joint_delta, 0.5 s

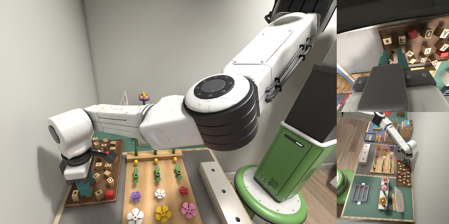R joints -31 67 107 80 111 70 133, 888 -57 49, 0 0 -100, -17 -99 0, 26. Torso joints 571. Base. Camera 798 305 508, -35 -79 -49, -93 36 8

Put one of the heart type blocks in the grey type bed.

R509490505478503486508488 B500500500
